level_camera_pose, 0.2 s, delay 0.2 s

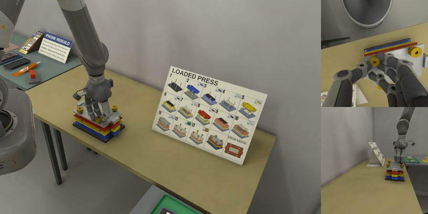R -199 678 859, 3 100 3, -66 0 75, 11, tips 0 -18 174, 30 13 178, 0 16 178, -30 -6 172. Base. Camera 794, 4 58 81, 100 -7 0
R450669465503600503434500575011t500500500i500500500m500500500r500500500 B500500500

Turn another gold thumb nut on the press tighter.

R451669462505600499514500599000t500524488i500482493m500485494
